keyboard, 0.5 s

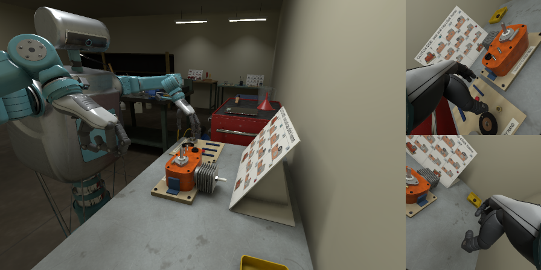R -209 197 357, 0 100 0, 95 0 -30, 27, tips 16 18 106, 16 76 108, 6 43 74. L -68 287 800, 0 100 0, -83 0 55, 71, tips 15 -4 125, 24 -90 126, 6 -90 126. Base. Camera 430, 1 37 93, 100 -3 0

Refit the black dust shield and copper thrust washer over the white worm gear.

R> x1 L> a1 f46 w72 q15 l1 z2 index 0 -1 0
